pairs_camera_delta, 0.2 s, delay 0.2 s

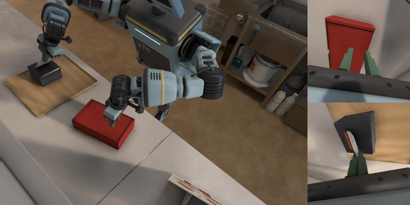R -534 -213 1077, -55 51 65, 65 76 -4, 0. L -162 76 901, -25 59 76, -44 63 -64, 28. Base. Camera 890, 13 -65 -75

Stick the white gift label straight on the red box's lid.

R: position x=-4 y=-42 z=-34 rotation rx=-2.0 ry=-0.6 rz=-8.3 | L: position x=+0 y=+0 z=+0 | base forward=+0 left=+0 turn_left=+0.0
